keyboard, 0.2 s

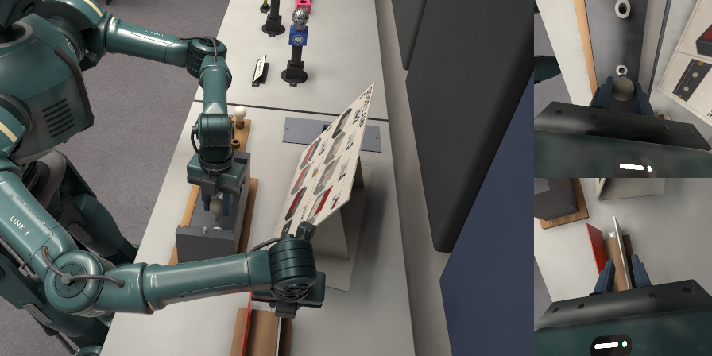R 71 768 525, 3 94 35, 100 1 -9, 30. L -64 812 789, 1 100 1, 95 -1 -31, 33. Base. Camera 927, 4 67 74, 100 -5 0

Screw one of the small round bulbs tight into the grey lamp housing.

L> a2 f19 w1 j1 x5
